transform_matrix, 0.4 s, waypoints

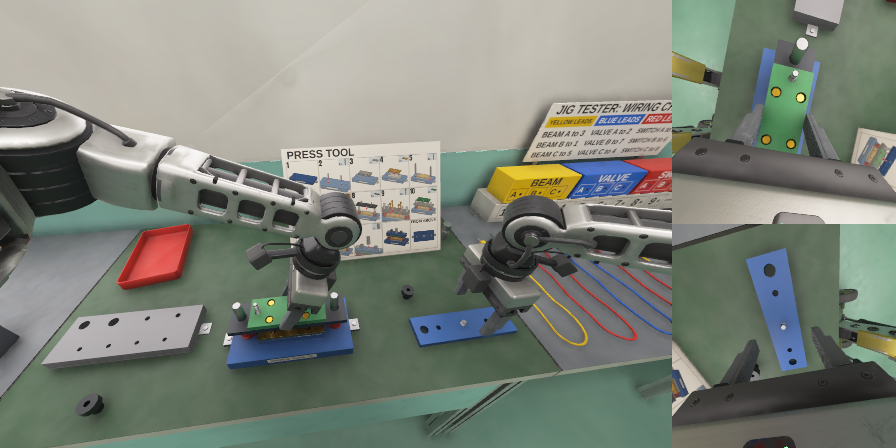R 341 -297 74, 0 0 -100, -100 -3 0, 74. L 366 54 98, -1 42 -91, 100 2 0, 56. Base. Camera 126 -9 476, 78 -8 -62, -10 -99 0
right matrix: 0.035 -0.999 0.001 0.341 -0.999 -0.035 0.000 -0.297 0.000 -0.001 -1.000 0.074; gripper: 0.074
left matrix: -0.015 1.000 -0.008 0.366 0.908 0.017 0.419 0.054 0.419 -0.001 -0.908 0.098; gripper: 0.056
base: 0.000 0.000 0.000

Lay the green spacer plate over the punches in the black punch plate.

right matrix: 0.035 -0.999 0.001 0.341 -0.999 -0.035 0.000 -0.298 0.000 -0.001 -1.000 0.051
left matrix: -0.016 1.000 -0.008 0.366 0.907 0.017 0.421 0.054 0.421 -0.001 -0.907 0.100; gripper: 0.068
